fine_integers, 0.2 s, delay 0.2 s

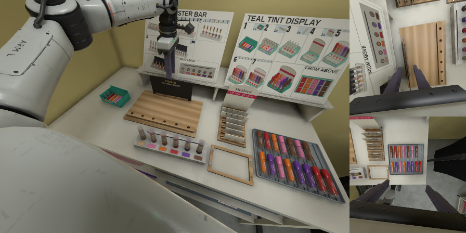R 420 -310 1132, 0 0 -100, 0 -100 0, 128. L 611 310 1025, 6 0 -100, -98 -19 -6, 40. Base. Head 28 49. Camera 138 37 1336, 57 31 -76, 47 -88 0
41994,-30982,113156,-31416,19,-15,12800,61086,31006,102476,-23916,19747,-644,4001,0,0,0,4893,8619

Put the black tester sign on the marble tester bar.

42016,-30982,113132,-31410,17,-1,12800,62253,32014,101300,-23800,19690,-678,4001,-7,-3,0,4889,8618
